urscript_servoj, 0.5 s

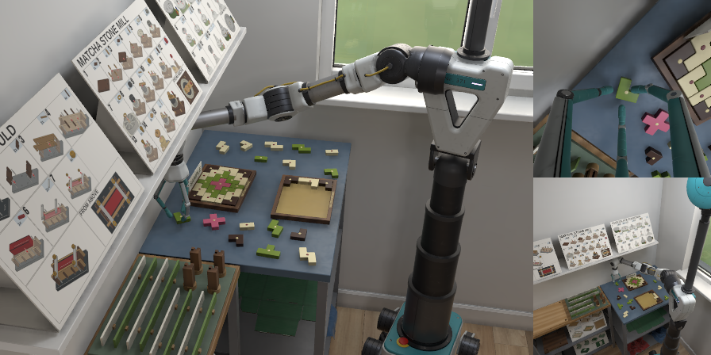R joints 14 60 15 44 -132 88 10, 375 -771 910, 0 0 -100, -57 82 0, 39, tips 0 -26 199, 22 13 199, -23 13 199. Torso joints 522. Base. Camera 1787 285 2198, -74 -39 -55, -46 89 0
servoj([0.2450, 1.0473, 0.2694, 0.7695, -2.3031, 1.5351, 0.1674])
rq_move(197)
set_thumb([0.000, -0.026, 0.199])
set_index([0.022, 0.013, 0.199])
set_middle([-0.023, 0.013, 0.199])
set_torso([0.522])
set_base([0.000, 0.000, 0.0000])

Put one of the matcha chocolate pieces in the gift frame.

servoj([0.2313, 1.0409, 0.2721, 0.7711, -2.2991, 1.5238, 0.1691])
set_index([0.022, 0.012, 0.199])
set_middle([-0.022, 0.013, 0.199])
set_base([0.000, 0.000, 0.0002])
